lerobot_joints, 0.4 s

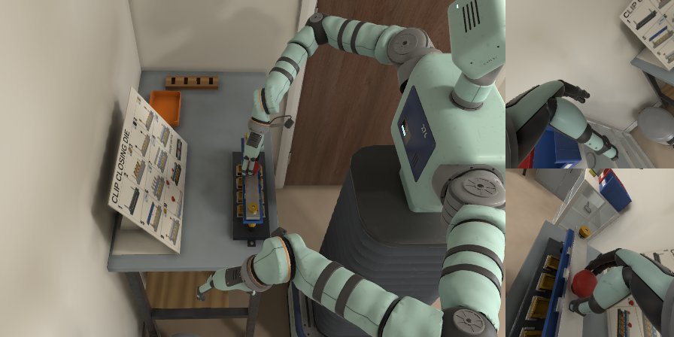R joints 52 59 -71 107 84 -45 6, 425 -143 147, 0 -2 -100, 45 89 -2, 50, tips 12 8 105, 20 70 105, 6 71 106. L joints 86 86 -90 112 83 -58 73, 498 321 323, 0 0 -100, -100 0 0, 81, tips 13 10 103, 18 -89 104, 3 -90 105. Torso joints 367. Base. Camera 504 681 1195, -6 -61 -79, -100 3 5
{"right_j1.pos": 52.1, "right_j2.pos": 59.4, "right_j3.pos": -70.7, "right_j4.pos": 107.1, "right_j5.pos": 84.5, "right_j6.pos": -45.3, "right_j7.pos": 5.5, "right_grip.pos": 61, "right_thumb_x.pos": 12.4, "right_thumb_y.pos": 8.0, "right_thumb_z.pos": 104.7, "right_index_x.pos": 20.3, "right_index_y.pos": 69.8, "right_index_z.pos": 105.4, "right_middle_x.pos": 5.7, "right_middle_y.pos": 70.5, "right_middle_z.pos": 105.6, "left_j1.pos": 86.5, "left_j2.pos": 86.2, "left_j3.pos": -90.4, "left_j4.pos": 112.4, "left_j5.pos": 83.0, "left_j6.pos": -58.1, "left_j7.pos": 72.9, "left_grip.pos": 100, "left_thumb_x.pos": 12.7, "left_thumb_y.pos": 10.3, "left_thumb_z.pos": 103.3, "left_index_x.pos": 17.8, "left_index_y.pos": -89.0, "left_index_z.pos": 104.3, "left_middle_x.pos": 3.4, "left_middle_y.pos": -89.5, "left_middle_z.pos": 105.2, "t1.pos": 367.3, "forward.pos": 0.0, "left.pos": 0.0, "turn_left.pos": 0.0}

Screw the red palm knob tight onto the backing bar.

{"right_j1.pos": 57.4, "right_j2.pos": 49.3, "right_j3.pos": -68.6, "right_j4.pos": 85.5, "right_j5.pos": 132.1, "right_j6.pos": -76.4, "right_j7.pos": -57.2, "right_grip.pos": 61, "right_thumb_x.pos": 12.4, "right_thumb_y.pos": 8.1, "right_thumb_z.pos": 104.7, "right_index_x.pos": 20.3, "right_index_y.pos": 69.8, "right_index_z.pos": 105.3, "right_middle_x.pos": 5.7, "right_middle_y.pos": 70.4, "right_middle_z.pos": 105.6, "left_j1.pos": 86.4, "left_j2.pos": 86.3, "left_j3.pos": -90.4, "left_j4.pos": 112.5, "left_j5.pos": 83.0, "left_j6.pos": -58.0, "left_j7.pos": 72.8, "left_grip.pos": 100, "left_thumb_x.pos": 12.7, "left_thumb_y.pos": 10.3, "left_thumb_z.pos": 103.3, "left_index_x.pos": 17.8, "left_index_y.pos": -89.0, "left_index_z.pos": 104.3, "left_middle_x.pos": 3.4, "left_middle_y.pos": -89.5, "left_middle_z.pos": 105.2, "t1.pos": 367.2, "forward.pos": 0.0, "left.pos": -0.1, "turn_left.pos": 0.0}
